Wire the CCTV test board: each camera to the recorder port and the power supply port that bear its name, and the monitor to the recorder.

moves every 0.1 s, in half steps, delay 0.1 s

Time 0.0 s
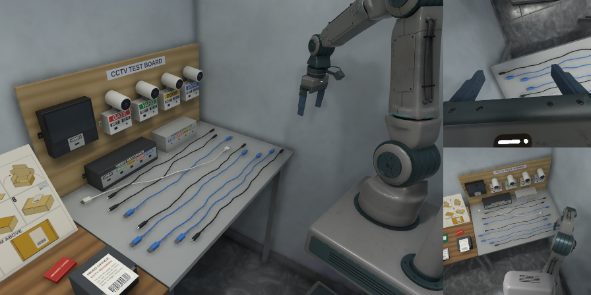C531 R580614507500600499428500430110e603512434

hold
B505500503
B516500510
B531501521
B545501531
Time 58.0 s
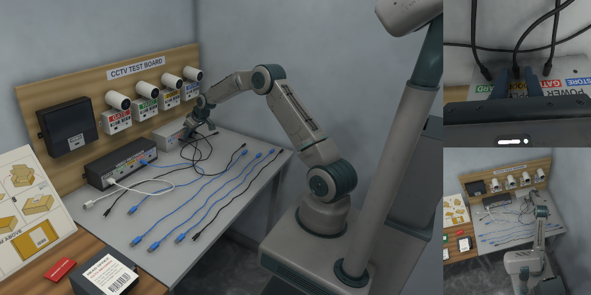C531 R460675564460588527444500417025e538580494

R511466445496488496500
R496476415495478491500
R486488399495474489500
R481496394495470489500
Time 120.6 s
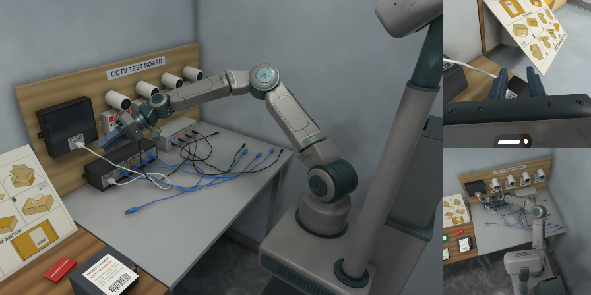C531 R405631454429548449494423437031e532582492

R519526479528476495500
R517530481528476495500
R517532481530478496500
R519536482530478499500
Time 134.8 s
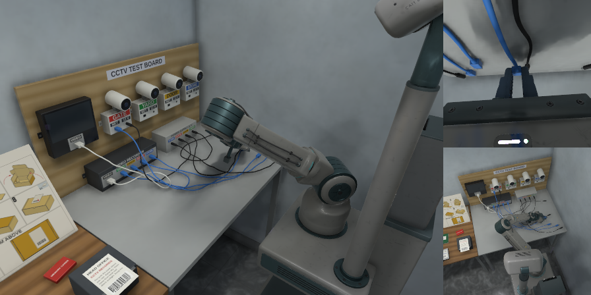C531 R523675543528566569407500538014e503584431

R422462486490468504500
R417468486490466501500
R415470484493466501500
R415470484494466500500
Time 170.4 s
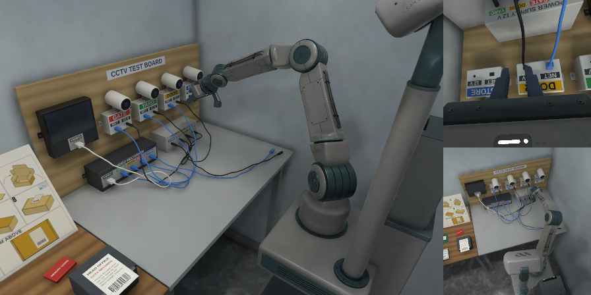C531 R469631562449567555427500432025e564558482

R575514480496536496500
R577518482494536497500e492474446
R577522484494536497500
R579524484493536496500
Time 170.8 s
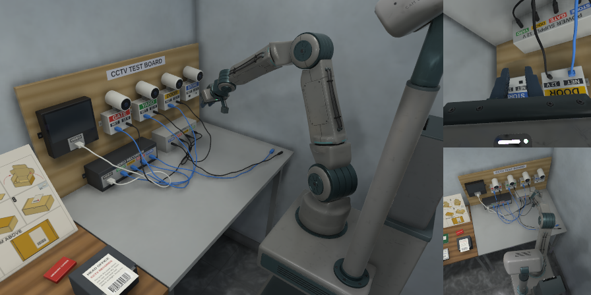C531 R486634558467569564411500454025e562551468

R578526483493536496500
R578530486494538497500
R578532486494536500500
R579532484494536500500
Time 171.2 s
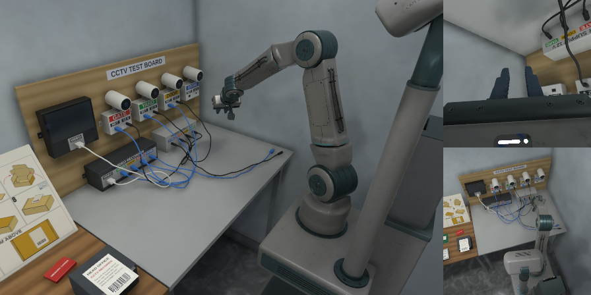C531 R501640555484572567403500477025e562549464

R581532483493536498500
R579534484493536498500
R581534486493536498500
R581534486494536500500
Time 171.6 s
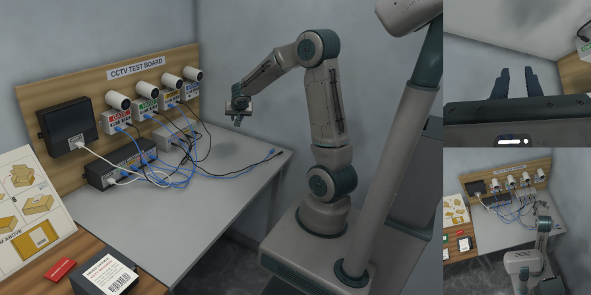C531 R519647552502575566400500504025e562548461

R581534486494536500500
R581536486493536501500
R584536486494536503500
R584536486496536501500e510504516
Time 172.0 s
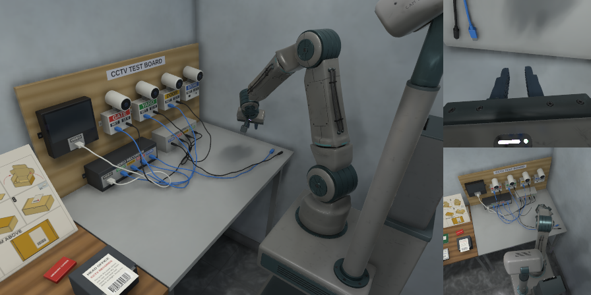C531 R539655549520579558406499534025e563549462

R582536485493536501500
R581538486494536503500
R581540486494534503500
R575538486494532503500
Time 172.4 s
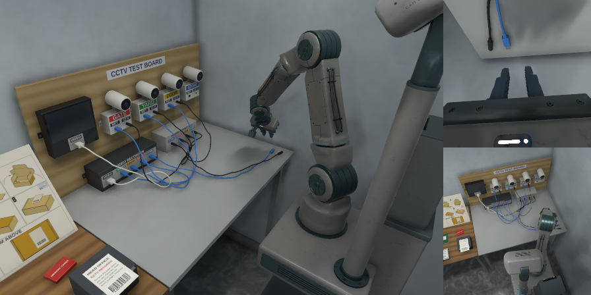C531 R555663546532581549416500555025e564549465

R568538487497530503500
R548536490499522501500
R528530492499514501500
R514518497
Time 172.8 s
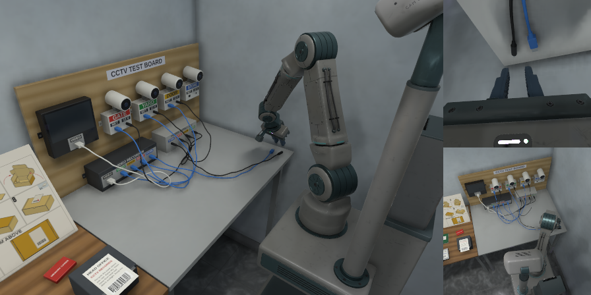C531 R568671543540583540429500571025e564552471

R504506499
hold
hold
R500506503503500494500
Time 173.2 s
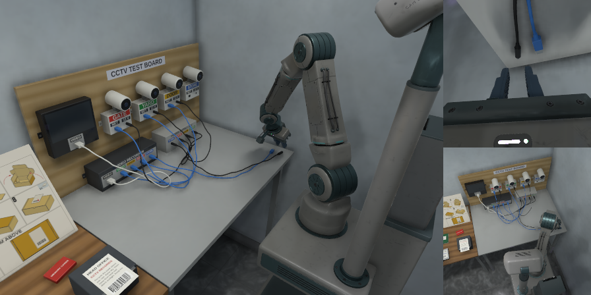C531 R569672543540583540430500571025e564552472

R501512504510500487500
R503520506514500483500
R503524506519500482500
R503532506520500481500
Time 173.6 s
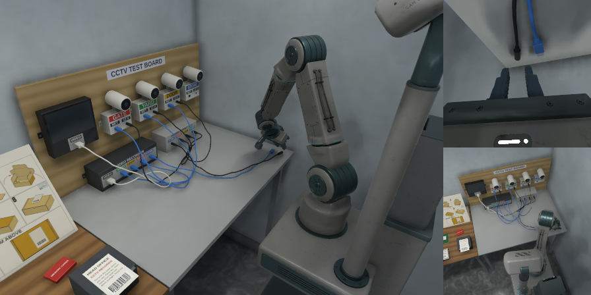C531 R569676544548573548430500571025e556557476

R503536506517500483500
R501534504512500489500
R501528501
R500516500
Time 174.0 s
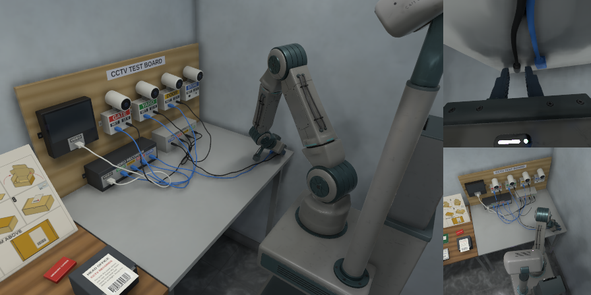C531 R569683545554564554430500571025e548563481

R500508500500500500500
R500508500497500500475
R500506500499500501500
R501506499499500501500
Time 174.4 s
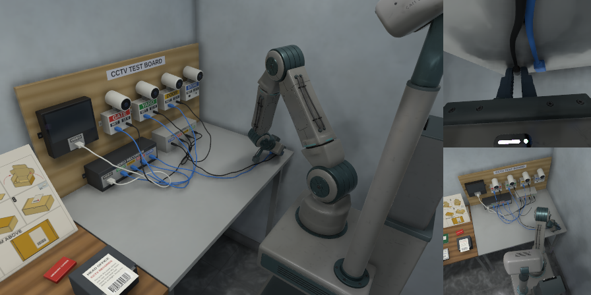C531 R569683545555564554430500571011e546564482

hold
hold
hold
R500484500497498503500
R494462503496496504500
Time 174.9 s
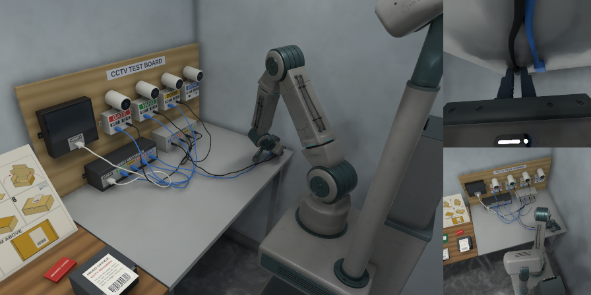C531 R569683545554564554429500571010e546564482

R476446515493486507500
R457444528487476510500
R447452534484470512500
R440462539486468511500
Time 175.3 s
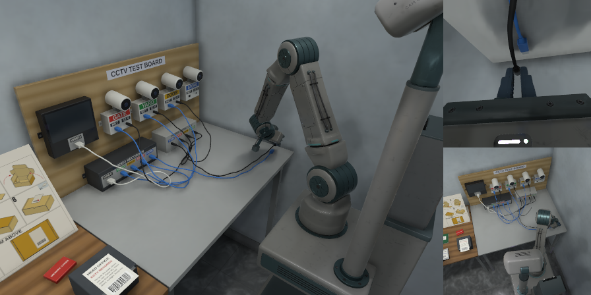C531 R561671550541572556419500559010e556555473

R437468538487466510500
R434470538487464507500
R434470538489464505500
R434472538490464504500
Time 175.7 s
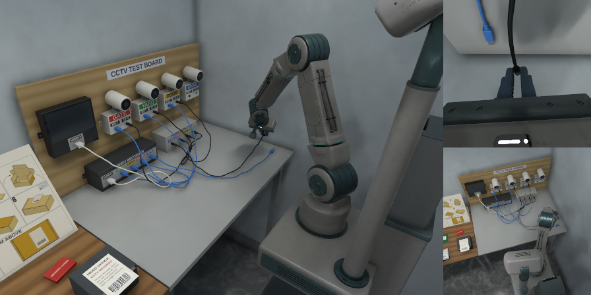C531 R549665558524579556408501539010e559553471

R434472538494462503500
R434472538496462501500
R431472538496462501500e524508524
R433472537497462500500e525510529
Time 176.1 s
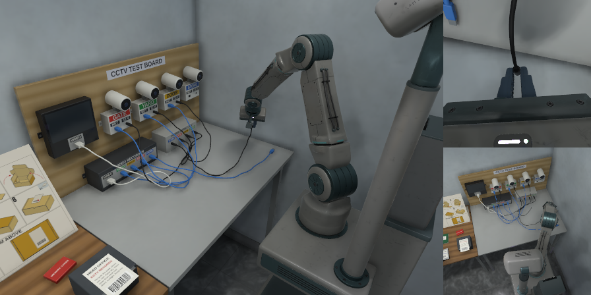C531 R534659566507582557401500512010e563554474

R436472537500462500500
R433474537501462501500
R434474536503462500500
R436472534506462500500
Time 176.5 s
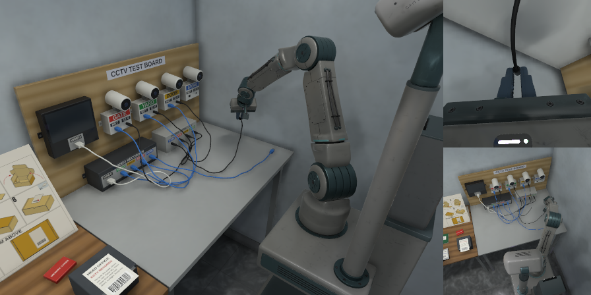C531 R517652575489582556402500480010e568557482

R436472534507462502500
R437472533507462504500
R437474533508462506500
R439474531510464504500
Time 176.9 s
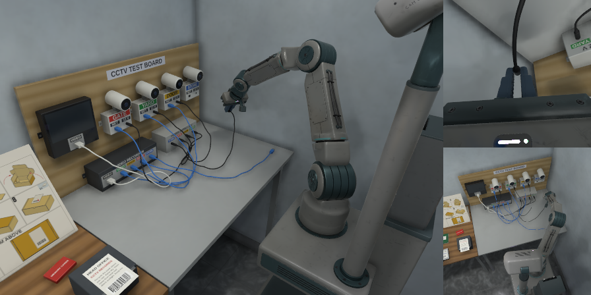C531 R505647581474580554410500456010e571561488

R439474531511464506500
R440474533511464509500
R440474533511466512500
R439476531511466512500e529562559
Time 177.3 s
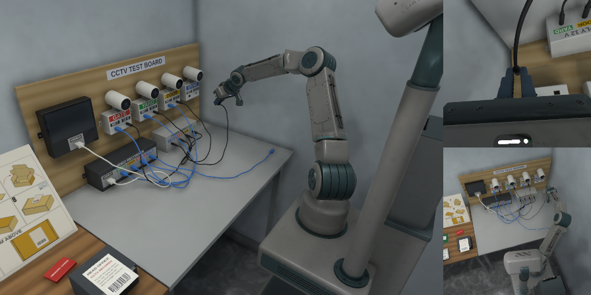C531 R492641588455574551425500434010e577569498

R437476533511468512500e520572561
R441480537511472512500
R447488532508482509500
R460494525504490507500
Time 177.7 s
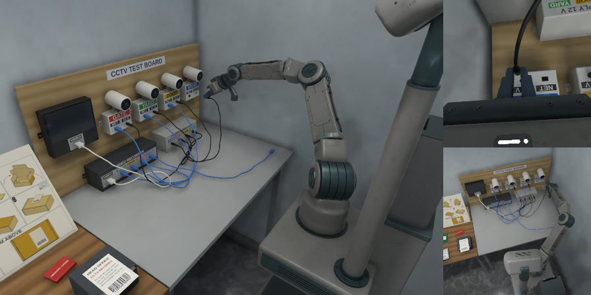C531 R477636597438565544442500418010e579587513

R479498512
hold
R499498499
hold
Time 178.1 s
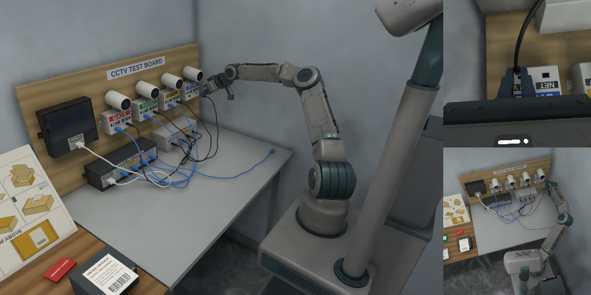C531 R474636598436564543444500417010e577590514

hold
hold
R497496500
R493494501
R490494504503500500500
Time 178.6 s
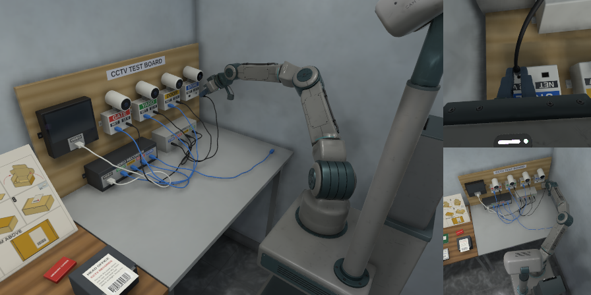C531 R474635598436564543444500417010e577590514

R489496505
R490498507
R490500507
R489500508
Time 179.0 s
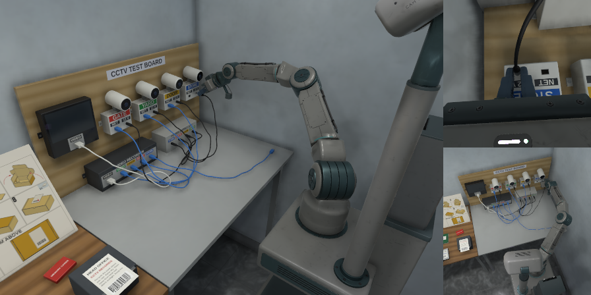C531 R471635599436563544444501417010e574591515

R484500510
R481500512
R481500512
R484502510
